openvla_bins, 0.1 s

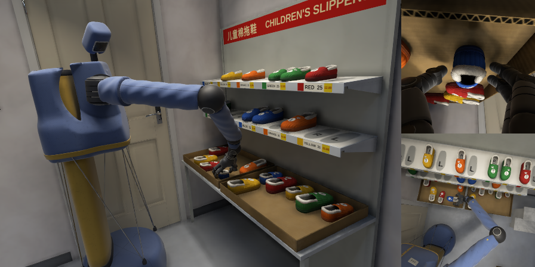R 152 262 1641, -18 66 73, -90 18 -39, 87, tips 0 -55 177, 15 54 178, -15 54 178. Base. Camera 729, -9 -96 -26

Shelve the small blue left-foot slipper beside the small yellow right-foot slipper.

126 126 130 116 131 123 147 128 128 128 128 128 128 128 128 128 128 128 128
